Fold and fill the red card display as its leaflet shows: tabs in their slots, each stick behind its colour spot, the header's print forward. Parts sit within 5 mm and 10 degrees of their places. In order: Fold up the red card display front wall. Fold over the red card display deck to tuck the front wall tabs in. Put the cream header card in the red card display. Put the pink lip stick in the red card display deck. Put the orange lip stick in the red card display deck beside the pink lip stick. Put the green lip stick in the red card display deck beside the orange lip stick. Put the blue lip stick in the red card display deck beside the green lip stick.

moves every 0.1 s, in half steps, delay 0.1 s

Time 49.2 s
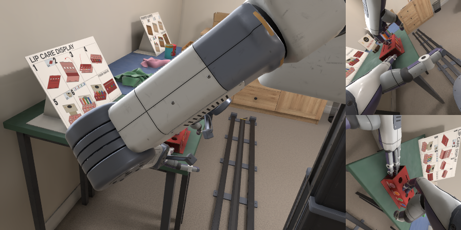C527 R526624458525581553403518519059t515512625i524585626m506585625r490540566l479539559e576561500 L505647422505599511488511401096t623479542i533350588m510337588r487347587l461376584e483555328

R485428508493502501500t500505499i500493500m500492499r500500499l500500499e491474525 Li489508511m489509513r491510512l496499497
R489424521486506508500t501516496i499487499m500486497r500500497l500500498e511464538 L499526488i490508511m489509513r491510512l498498496
R488430535476510514500t500503500i500496500m500495500r499500500l500500501e534452550 L498514495r492510512l503497496
R480436549470514518500i500495500m500496501r500500501l500500501e547438560 L496504500i497508511m496509513r495510512l505496495
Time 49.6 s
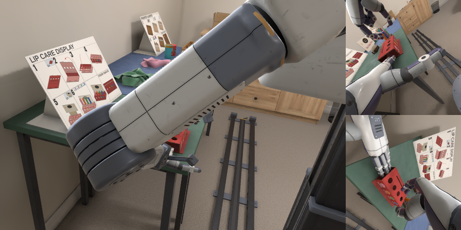C527 R524611459525584549403518519040t515524624i523579625m506578624r490540565l479539558e575556504 L507646421505599511486511402096t623479542i524350588m501337589r479348587l456377584e483555328

R473442558466516520500i501496500m500497501 L494496503i503508511m502509513r500509512l504496496
R461450572469514520500 L494492506i508507508m508509512r504509511
R448460588474512518500t500506499i500497500 L496490507i510503504m511509512r507509511l500499499
R436472597479510514500t500499500 L508486507485494499500i510501499m511508509r508510510l500502503
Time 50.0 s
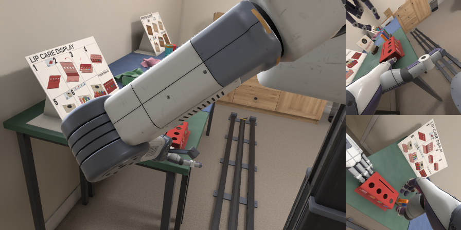C527 R519600469517595527404509526036t515522625i524573625m506573625r490540566l479539559e586542516 L507643423504600507486507401096t623479542i525356597m502343597r480354596l461374581e481552329

R431484601482508513500t500498500 L522484505489490499500m509508508r506509508
R431490601485506510500 L526482503491492500500i497499499m505503503r503504504l500501501e507508499
R433492602488506509500 L514482499i491498499m497500499r497497497e499498502
R431492601488506509500 L503486499i490499500m489498497r490492491l500499498e494492503
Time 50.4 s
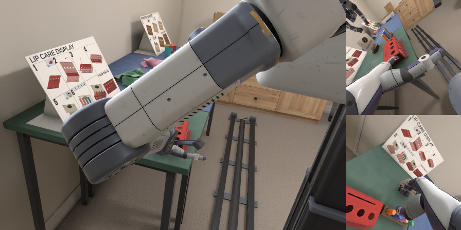C527 R506596489510599514405505531036t515522624i524572625m506572625r490540566l479539559e592530522 L510639423505600502491503400096t623479542i534358597m512349604r488362604l461376584e481554329

R429494601487506511500 Li493499499m489496494r494493493l499497496e496494503
R430498599487506511500 Li499500500m494498497r498497497
R434504596488506509500 Li502500500m501500500l500498497
R449518577490506506500 Lr501501501l501500500
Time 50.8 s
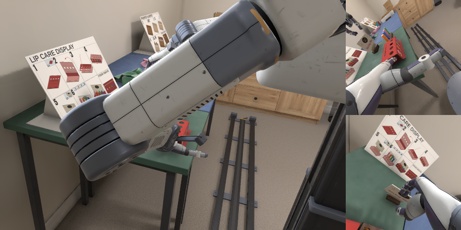C527 R492594509504600505406502534036t515521624i524572625m506572625r490540566l479539559e591526523 L510637423504600500491501400096t623479542i524356596m501346600r481354596l461375582e481552329

R465530552493504505500 Ll501502502
R482530524 Li501500500m501500501l501502503
R494518511
hold
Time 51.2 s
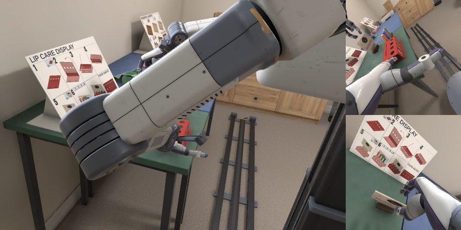C527 R484599520500600499407501537036t515521624i524572625m506572625r490540566l479539559e586529522 L510637423504600500491501400096t623479542i526356597m504347601r482355597l462376584e481552329

Ll499500499
Ll499499498
Ll500500499
Ll500501501
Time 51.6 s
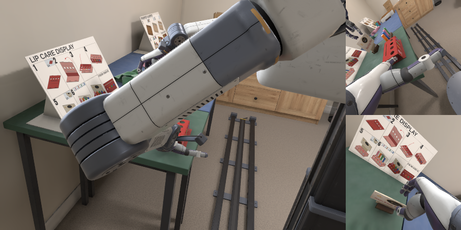C527 R484599520500600500407500537036t515521624i524572625m506572625r490540566l479539559e586529522 L510637423504600500491501400096t623479542i527356597m504347602r482355597l461376584e481552329

R501500498
R504498497
hold
hold
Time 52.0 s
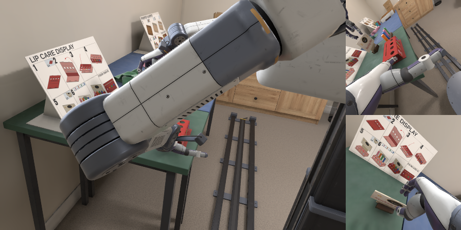C527 R484599520500600500407500537036t515521624i524572625m506572625r490540566l479539559e586529522 L510637423504600500491501400096t623479542i527356597m504347602r482355597l461377585e481552329

hold
R500528500t500505500i500496500m500496500e494504499 L498500492
R499556502 L496498482
R500564500t500505500i500496500m500496500 L491496466
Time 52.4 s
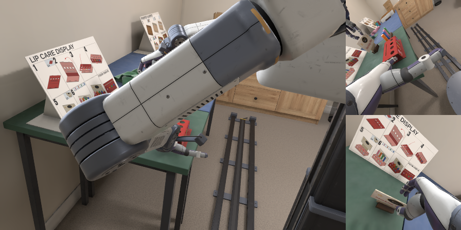C527 R484602520500600500407500537031t515524624i524570625m506570625r490540566l479539559e586529522 L510637422504600500491501400096t623479542i527356597m504347602r482355597l461377585e481552329

R500552500t500504500i500496500m500496500 L489494453
R501530498t500504500i500496500m500496500 L484492450
Rt500504500i500495500m500496500 L478490456
Rt500504500i500495500m500496500 L472488469
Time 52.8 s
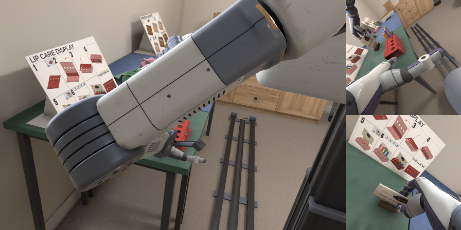C527 R484611520500600500407500537021t515529624i524565625m506565625r490540566l479539559e584533520 L507636414504600500491501400096t623479542i527356597m504347602r482355597l461377585e480550321

Rt500504500i500495500m500496500 L468488483
R499502502t500504500i500495500m500496500 L465488493
Rt500504500i500495500m500496500 L467490498
Rt500504500i500495500m500496500 L479494500
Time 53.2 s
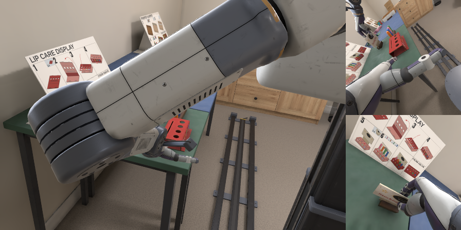C527 R484611520500600500407500537011t515534624i524559625m506560625r490540566l479539559e584533520 L501633410504600500491501400096t623479542i527356597m504347602r482355597l461377585e477544318

Rt500504500i500495500m500496500
Rt500504500i500495500m500495500
Rt499504500i500495500m500495500
Rt499500500m500495500
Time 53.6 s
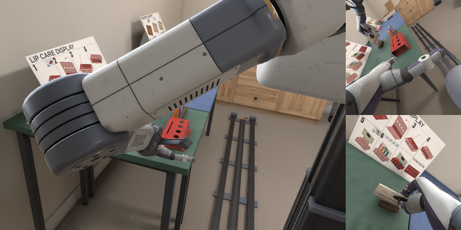C527 R484611520500600500407500537001t515538625i524553626m506555625r490540566l479539559e584533520 L499633410504600500491501400096t623479542i527356597m504347602r482355597l461377585e475542318

R500500500t500506498i499497499m500499499
Rt502515495i498494497m499496497r500500498l500500498
Rt503523491i497492496m499493495r500500497
Rt503522491i497490495m499491495l501500497
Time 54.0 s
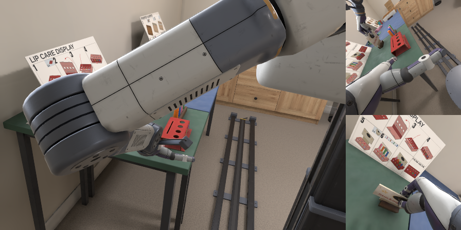C527 R484611520500600500407500537000t515539624i524552626m506554625r490540565l479539558e584533520 L499633410504600500491501400096t623479542i527356597m504347602r482355597l461377585e475542318

R500484500i497488495m499490495r500500497
R500458500r500500497l501501498
R505434491m500490495r500500497l500500498
R514422474503500499500r500500497l500500498
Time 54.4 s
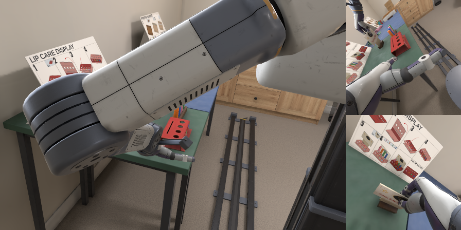C527 R484606520500600500407500537000t515540624i523552626m505554625r491540561l479540555e585532521 L499633411504600500491501400096t623479542i527356597m504347602r482355597l461377585e475542318

R524434447505500498500
R535462423508498498500r500501497l500501498
R542486407508498498500
R544494403508498498500
